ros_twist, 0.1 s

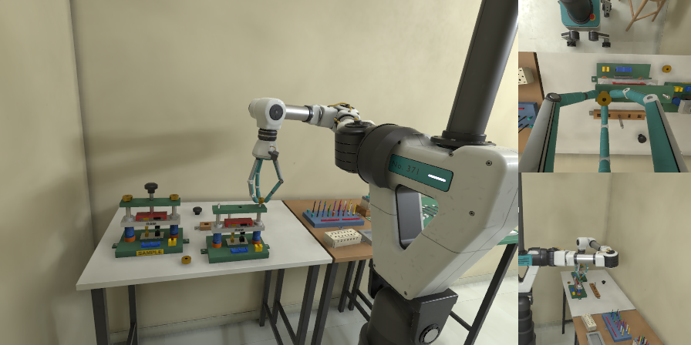R 190 -437 193, 0 0 -100, 88 -48 0, 24, tips 0 -19 198, 15 9 199, -16 9 199. Base. Camera 445 305 515, -30 -91 -28, -96 28 10

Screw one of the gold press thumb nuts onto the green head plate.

twist: {linear: {x: 0.001, y: 0.000, z: -0.017}, angular: {x: 0.00, y: 0.00, z: 0.00}}
gripper: {position: 0.008}
thumb: {thumb_x: 0.000, thumb_y: 0.000, thumb_z: 0.000}
index: {index_x: 0.000, index_y: 0.000, index_z: 0.000}
middle: {middle_x: 0.000, middle_y: 0.000, middle_z: 0.000}
cmd_vel: {linear: {x: 0.000, y: 0.000}, angular: {z: 0.00}}
